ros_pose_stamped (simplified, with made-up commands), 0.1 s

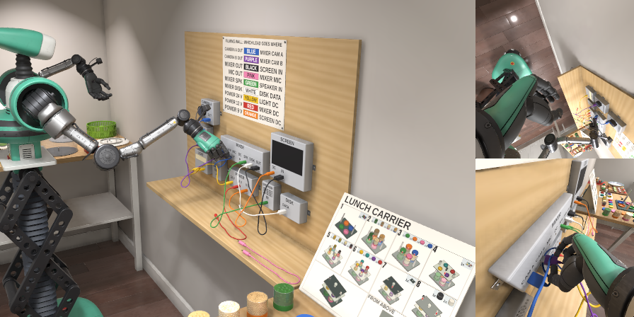R 635 -442 216, 54 5 -84, 9 -100 0, 7, tips 15 31 107, 19 62 110, 6 45 63, -10 43 56, -22 42 50. L 405 253 408, 35 -91 -21, -10 -25 96, 20, tips 15 -29 124, 21 -64 125, 4 -65 125, -12 -65 122, -28 -67 109. Base. Camera -286 -2025 737, 51 82 -28, 85 -53 1
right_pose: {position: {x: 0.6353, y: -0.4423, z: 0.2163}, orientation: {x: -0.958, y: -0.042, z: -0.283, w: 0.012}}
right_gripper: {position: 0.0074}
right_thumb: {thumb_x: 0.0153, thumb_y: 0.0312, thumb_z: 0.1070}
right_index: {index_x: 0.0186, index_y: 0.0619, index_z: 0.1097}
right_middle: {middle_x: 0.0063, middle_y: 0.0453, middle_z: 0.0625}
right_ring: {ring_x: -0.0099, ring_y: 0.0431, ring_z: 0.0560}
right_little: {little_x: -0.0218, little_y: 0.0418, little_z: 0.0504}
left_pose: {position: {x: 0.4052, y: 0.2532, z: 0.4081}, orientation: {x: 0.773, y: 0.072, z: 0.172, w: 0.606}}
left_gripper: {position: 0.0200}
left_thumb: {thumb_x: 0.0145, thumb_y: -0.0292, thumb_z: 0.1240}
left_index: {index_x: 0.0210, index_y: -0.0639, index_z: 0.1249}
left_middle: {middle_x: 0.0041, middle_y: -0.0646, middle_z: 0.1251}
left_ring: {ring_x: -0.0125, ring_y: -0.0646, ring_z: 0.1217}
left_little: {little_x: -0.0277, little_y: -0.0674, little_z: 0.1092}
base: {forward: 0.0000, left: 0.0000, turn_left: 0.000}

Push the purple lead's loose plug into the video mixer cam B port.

right_pose: {position: {x: 0.6362, y: -0.4429, z: 0.2169}, orientation: {x: -0.959, y: -0.039, z: -0.282, w: 0.011}}
right_gripper: {position: 0.0000}
right_thumb: {thumb_x: 0.0201, thumb_y: 0.0558, thumb_z: 0.0911}
right_index: {index_x: 0.0230, index_y: 0.0368, index_z: 0.0906}
right_middle: {middle_x: 0.0063, middle_y: 0.0453, middle_z: 0.0626}
right_ring: {ring_x: -0.0099, ring_y: 0.0432, ring_z: 0.0561}
right_little: {little_x: -0.0212, little_y: 0.0413, little_z: 0.0508}
left_pose: {position: {x: 0.4062, y: 0.2532, z: 0.4078}, orientation: {x: 0.773, y: 0.073, z: 0.172, w: 0.606}}
left_gripper: {position: 0.0203}
left_thumb: {thumb_x: 0.0146, thumb_y: -0.0290, thumb_z: 0.1240}
left_index: {index_x: 0.0210, index_y: -0.0640, index_z: 0.1249}
left_little: {little_x: -0.0276, little_y: -0.0672, little_z: 0.1092}
base: {forward: -0.0001, left: 0.0001, turn_left: 0.000}
